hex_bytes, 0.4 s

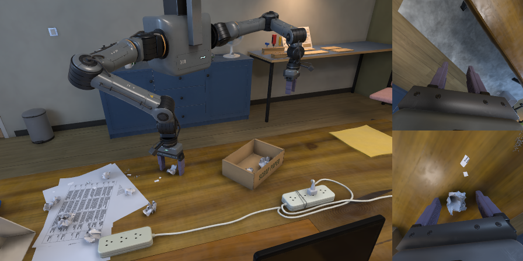R -128 608 849, 0 100 0, -89 0 45, 83. L 507 446 1327, 0 100 0, -65 0 -76, 45. Base. Camera 624, -2 45 89, 100 4 0

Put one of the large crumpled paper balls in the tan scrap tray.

8017FF800800800800D9080080080080080080084A800800800
